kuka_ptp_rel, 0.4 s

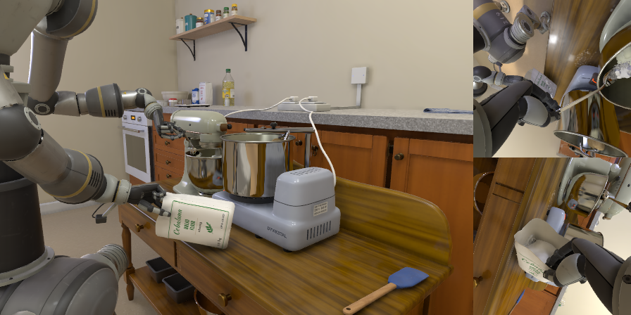R joints 36 1 -110 70 -53 -66 38, 383 147 111, 88 -21 -42, 24 97 1, 0, tips 13 33 104, 20 43 105, 5 44 105, -9 36 46, -18 35 43. L joints -28 16 47 116 -99 69 -14, 339 436 292, 98 1 -20, 15 60 78, 0, tips 12 -35 104, 20 -44 106, 5 -44 105, -9 -36 47, -18 -36 43. Torso joints 250. Camera 661 -622 408, -12 98 -18, 99 12 -1

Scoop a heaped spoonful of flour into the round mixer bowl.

L: PTP_REL {A1 3.04, A2 7.87, A3 2.90, A4 -9.71, A5 13.44, A6 8.90, A7 7.58}
L: SET_thumb({thumb_x 0.5, thumb_y 1.0, thumb_z 1.0})
